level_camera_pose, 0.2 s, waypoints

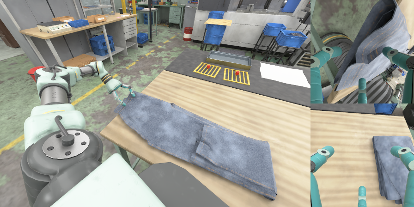R 732 276 49, 46 67 59, 58 27 -77, 119, tips 0 -67 147, 59 34 146, -59 34 147. L -174 498 556, 62 71 -34, 73 -35 59, 88, tips 0 52 146, 45 -26 146, -45 -26 147. Base. Head 43 43. Camera 515, 0 68 73, 100 0 0
R683569262546567559558527423119t500500500i500500500m500500500 L457625389562571466573465559088t500500500i500500500m500500500 B500500500 E500500

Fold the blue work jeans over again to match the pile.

R683569262546567559559527424120i500501501 L458625389561571465573465558088 B500501500
